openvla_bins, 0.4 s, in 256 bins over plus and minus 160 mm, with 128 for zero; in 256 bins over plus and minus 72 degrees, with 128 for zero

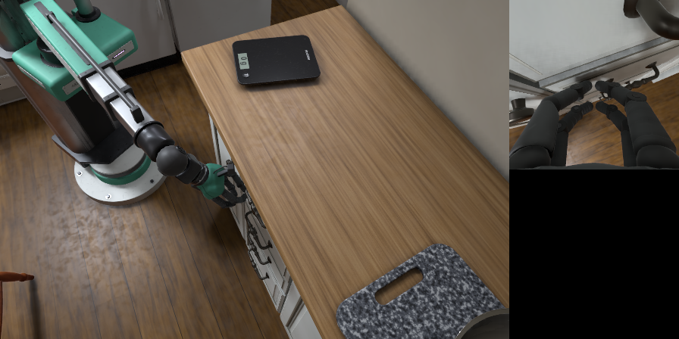R -46 72 1028, 61 37 70, 7 85 -52, 4, tips 19 -10 147, 18 10 146, -18 9 147, -18 -9 147. Camera 1601, 0 -52 -85

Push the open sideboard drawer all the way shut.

131 127 128 128 128 128 6 128 129 128 128 128 128 128 128 128 128 128 128
